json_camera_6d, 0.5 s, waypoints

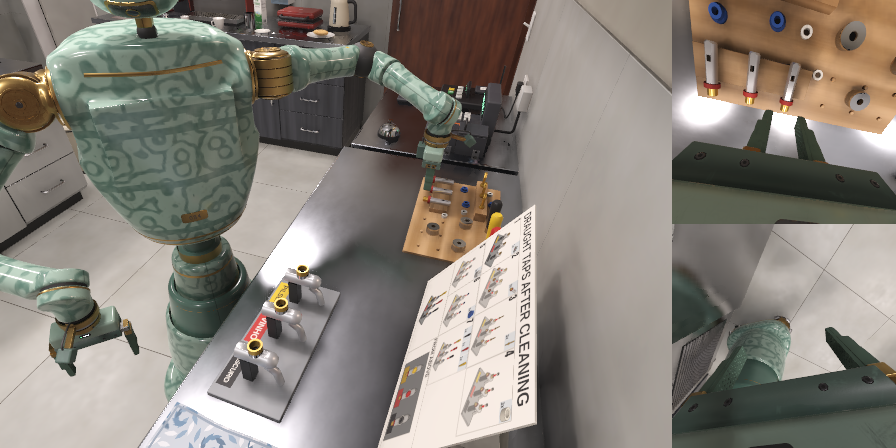R -487 282 821, -3 79 61, -90 25 -35, 110. L 261 -118 1101, -2 79 62, -31 58 -75, 32. Base. Camera 1561, 2 -79 -61
{"right": {"position": [-0.487, 0.282, 0.821], "rotation": [0.431, 0.562, -0.705, -0.902, 0.247, -0.355], "gripper": 0.110}, "left": {"position": [0.261, -0.118, 1.101], "rotation": [0.951, 0.202, -0.232, -0.307, 0.582, -0.753], "gripper": 0.032}, "base": [0.000, 0.000, 0.000]}

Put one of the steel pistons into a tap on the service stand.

{"right": {"position": [-0.487, 0.282, 0.821], "rotation": [0.431, 0.563, -0.705, -0.902, 0.247, -0.355], "gripper": 0.110}, "left": {"position": [0.256, -0.076, 1.134], "rotation": [0.951, 0.201, -0.234, -0.309, 0.581, -0.753], "gripper": 0.032}, "base": [0.000, 0.000, 0.000]}
